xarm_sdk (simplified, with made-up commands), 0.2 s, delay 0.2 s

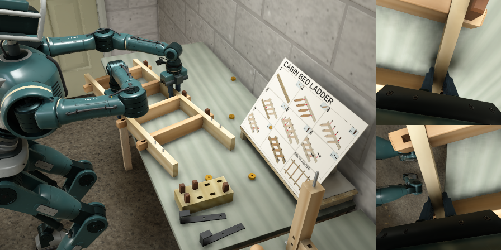R 359 -8 40, 0 -2 -100, 97 24 -1, 21. L 605 54 39, 0 0 -100, 97 24 0, 21. Base. Camera 151 -1311 964, 28 75 -60, 94 -35 0
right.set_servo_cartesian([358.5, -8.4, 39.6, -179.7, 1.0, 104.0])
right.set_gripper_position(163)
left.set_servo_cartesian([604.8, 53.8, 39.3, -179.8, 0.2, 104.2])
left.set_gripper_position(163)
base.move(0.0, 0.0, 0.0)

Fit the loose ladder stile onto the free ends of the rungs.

right.set_servo_cartesian([358.0, -8.7, 43.0, -179.9, 0.7, 104.0])
right.set_gripper_position(4)
left.set_servo_cartesian([604.5, 53.9, 43.8, -180.2, 0.0, 104.1])
left.set_gripper_position(0)
base.move(4.5, 7.2, -1.1)
